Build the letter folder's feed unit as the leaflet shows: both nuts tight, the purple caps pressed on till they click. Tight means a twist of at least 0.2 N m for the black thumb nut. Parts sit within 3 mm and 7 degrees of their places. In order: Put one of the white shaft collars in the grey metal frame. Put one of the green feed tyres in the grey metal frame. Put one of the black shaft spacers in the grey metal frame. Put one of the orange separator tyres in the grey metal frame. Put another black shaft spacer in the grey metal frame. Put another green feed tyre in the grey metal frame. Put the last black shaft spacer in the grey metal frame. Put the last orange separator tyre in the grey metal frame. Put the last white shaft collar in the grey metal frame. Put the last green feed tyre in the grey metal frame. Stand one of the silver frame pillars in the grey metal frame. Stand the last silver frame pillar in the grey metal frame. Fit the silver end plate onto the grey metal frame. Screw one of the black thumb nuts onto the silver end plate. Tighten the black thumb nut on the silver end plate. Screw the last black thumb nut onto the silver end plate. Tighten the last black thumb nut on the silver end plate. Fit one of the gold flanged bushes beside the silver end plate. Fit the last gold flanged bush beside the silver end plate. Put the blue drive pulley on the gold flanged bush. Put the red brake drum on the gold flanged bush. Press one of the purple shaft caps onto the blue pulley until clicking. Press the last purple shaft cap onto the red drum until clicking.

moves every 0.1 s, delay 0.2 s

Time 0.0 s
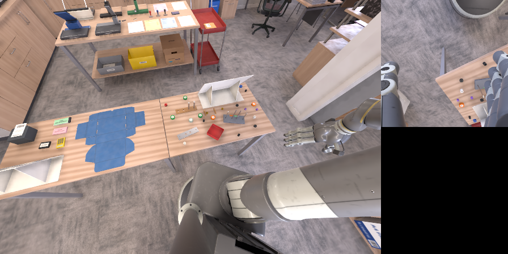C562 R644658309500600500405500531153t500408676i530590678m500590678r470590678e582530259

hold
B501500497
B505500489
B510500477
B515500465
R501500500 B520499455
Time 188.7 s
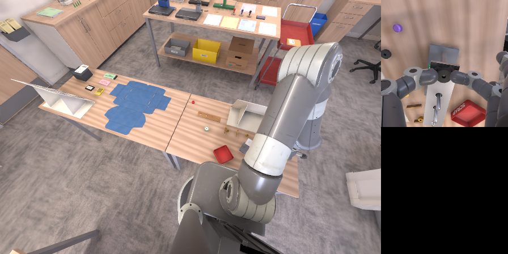C562 R625704307499600500437499422018t500478657i530595676m500519659r470597676e566556321

hold
R499500501500504500500
R499500501500522500500
R499500501500538500500m500480489r500499500
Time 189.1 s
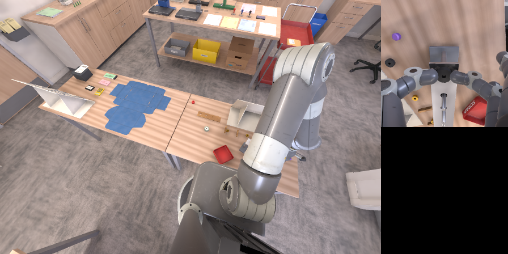C562 R624704307500600500434500425018t500478657i530595676m500519659r470597676e566557322

R500500501500529500500t500512494i500499500m500483491
Rt500513494m500481490r500498500
hold
Rt500512494i500501500
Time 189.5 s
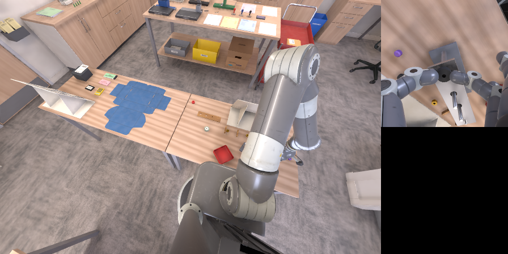C562 R624704308499600501410500456017t500479657i530594676m500519659r470595676e562560326

R499501501500503500500t500511494m500482490
R499501501500518500500
R499501501500531500500m500483491
R500501501500523500500
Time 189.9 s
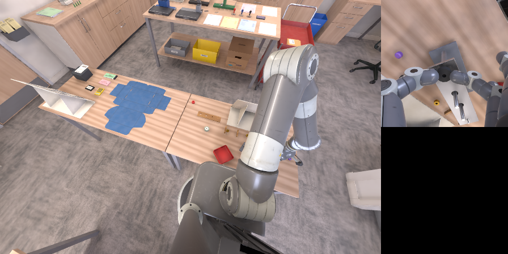C562 R624704308500600501408500461017t500479657i530595676m500519659r470594676e561561327

R500501501t500510494
Rm500484491
hold
Rt500508496m500487494
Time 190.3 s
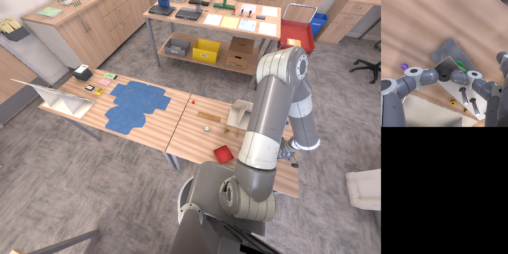C562 R624704308500600501401500485017t500478657i530595676m500519659r470594676e559563329

R500501501500499500500t500503499m500495498
R500501501500494500500t500499500m500501500
R500501500500477500500t500498500m500502500
R500501500500460500500t500496500m500503500e514485486
R500501500500453500500m500503500
